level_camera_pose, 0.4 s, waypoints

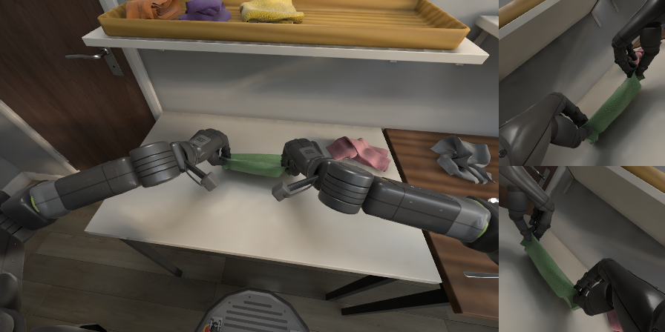R 98 428 343, -9 93 36, -23 -37 90, 2, tips 16 35 125, 23 52 126, 4 52 126, -12 49 122, -28 49 109. L -75 424 370, 19 93 32, -47 37 -80, 0, tips 21 -37 125, 23 -53 126, 6 -50 127, -13 -47 122, -28 -49 109. Base. Head 8 46. Camera 536, -1 78 62, 100 1 0
R525607336491593536477463590002t500500500i500500500m500500500r500500500l500500500 L481606343519593532453537420000t500500500i500500500m500500500r500500500l500500500 B500500500 E500500

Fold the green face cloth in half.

R524611334491594532476467591000t502531486i496480491m500489494r500499499 L481611341517594528450533420000t498470486i496519492m499512493l500499500 B499500500 E501500
